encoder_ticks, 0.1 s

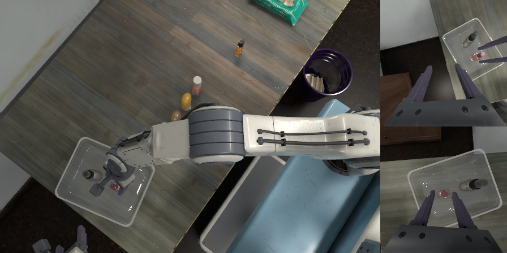R joints -38 65 81 43 22 100, 695 219 818, 7 38 -92, 98 -18 -1, 43. L joints 36 37 121 79 18 59, 681 381 920, 42 -8 -90, -18 -98 0, 60. Torso joints 758. Camera 511 107 1804, 11 -16 -98, -81 -59 0
1616,2791,2965,2535,2304,3189,43,2454,2474,3424,2947,2257,2715,60,758

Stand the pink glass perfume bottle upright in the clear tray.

1620,2737,2999,2505,2320,3218,43,2454,2474,3424,2947,2257,2714,60,758
